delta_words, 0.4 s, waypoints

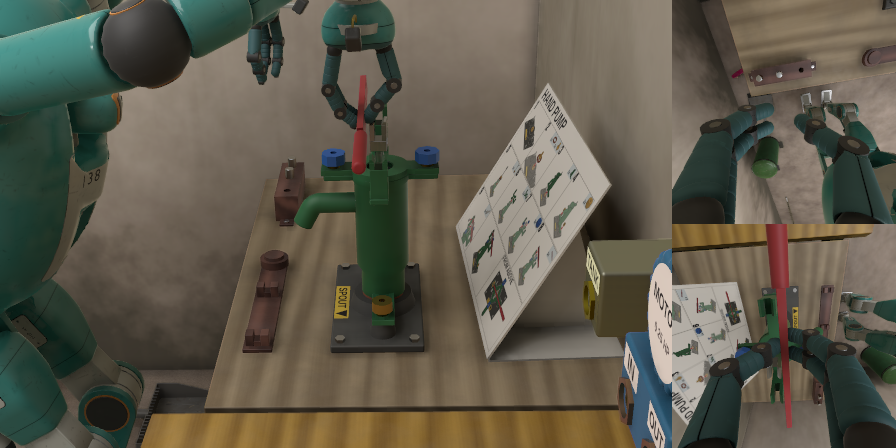R 15 425 1196, 0 100 0, -100 0 5, 2, tips 0 -10 144, 12 9 146, -12 9 146. L -144 504 1653, 0 100 1, -27 1 -96, 22, tips 0 20 145, 12 -19 147, -12 -19 147. Base. Camera 757, -2 44 90, 100 4 0

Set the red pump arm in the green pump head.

R right 17 down 11 tipnear 1 cw 1 tipleft 2 close 2t500529482i500475485m500475486 L right 0 open 1t500500501i500500500m500500500 B500500500
